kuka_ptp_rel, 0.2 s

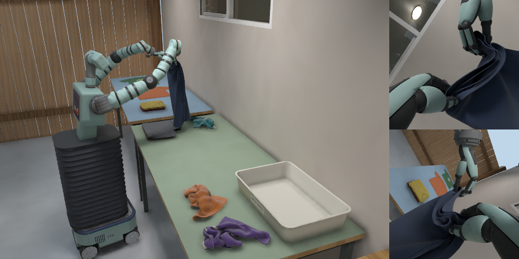R joints 111 35 -19 41 118 -116 -12, 635 -106 493, 33 12 -94, 17 97 18, 0, tips 16 52 100, 18 65 105, 3 62 105. L joints 129 47 -76 80 97 -89 80, 606 31 491, 39 4 -92, -91 19 -38, 0, tips 13 -53 100, 18 -65 105, 4 -65 105. Torso joints 214. Base. Camera -311 -2133 939, 43 82 -38, 88 -48 -3

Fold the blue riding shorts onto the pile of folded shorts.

R: PTP_REL {A1 -3.23, A2 0.55, A3 0.32, A4 4.69, A5 0.62, A6 0.44, A7 0.84}
L: PTP_REL {A1 -0.13, A2 0.18, A3 -1.19, A4 2.72, A5 -0.54, A6 -1.24, A7 3.66}
